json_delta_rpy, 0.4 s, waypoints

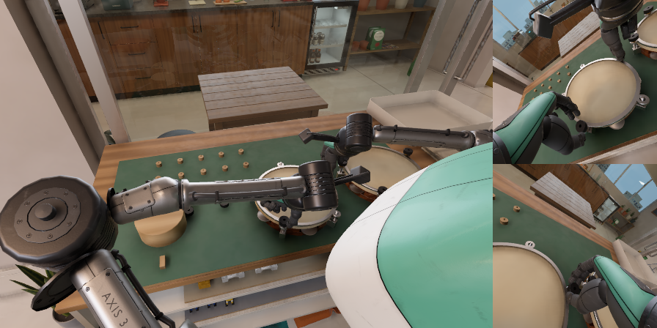R 605 -122 81, 0 -1 -100, 95 -32 0, 16, tips 15 32 124, 24 61 125, 6 64 125, -10 41 57, -22 41 52. L 470 50 98, 0 0 -100, -99 -13 0, 32, tips 15 -23 124, 24 -70 125, 7 -71 126, -10 -41 66, -21 -39 60. Base. Camera 112 214 569, 75 -16 -64, -22 -98 -1

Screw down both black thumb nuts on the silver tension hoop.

{"right": {"position": {"x": 0.7, "y": -0.8, "z": -1.2}, "rotation": {"roll": -0.4, "pitch": -0.1, "yaw": -4.3}, "grip": 0.01, "thumb": {"thumb_x": 1.7, "thumb_y": 20.6, "thumb_z": -7.7}, "index": {"index_x": -1.5, "index_y": -8.1, "index_z": -2.8}, "middle": {"middle_x": -0.7, "middle_y": -11.2, "middle_z": -4.2}, "ring": {"ring_x": 0.2, "ring_y": -0.2, "ring_z": 0.6}, "little": {"little_x": 0.5, "little_y": 0.1, "little_z": -0.3}}, "left": {"position": {"x": -0.2, "y": -0.4, "z": -0.4}, "rotation": {"roll": 0.5, "pitch": 0.3, "yaw": 4.4}, "thumb": {"thumb_x": -0.1, "thumb_y": -0.3, "thumb_z": 0.0}, "index": {"index_x": 0.0, "index_y": 0.5, "index_z": 0.0}, "middle": {"middle_x": 0.0, "middle_y": -0.1, "middle_z": 0.0}, "ring": {"ring_x": 0.0, "ring_y": 0.0, "ring_z": -0.5}, "little": {"little_x": 0.0, "little_y": -0.3, "little_z": -0.1}}, "base": {"forward": 0.2, "left": 0.5, "turn_left": 0.0}}
